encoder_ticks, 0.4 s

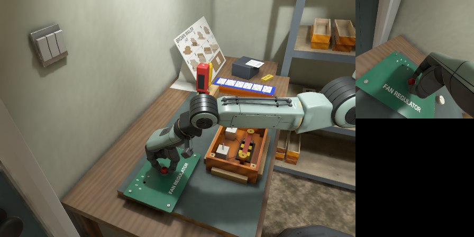R joints -83 26 68 -15 -60 24, 189 669 67, 1 0 -100, 46 89 0, 11, tips 20 34 148, 21 75 150, 8 54 76, -14 52 67. Torso joints 742. Base. Camera -342 648 649, 80 -5 -60, -10 -99 -6
1103,2344,2826,1881,1365,2318,11,20,34,148,21,75,150,8,54,76,-14,52,67,742,0,0,2048

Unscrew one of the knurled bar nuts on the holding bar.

1103,2344,2825,1881,1366,2318,17,20,30,148,21,80,150,8,54,78,-14,50,73,742,0,0,2048
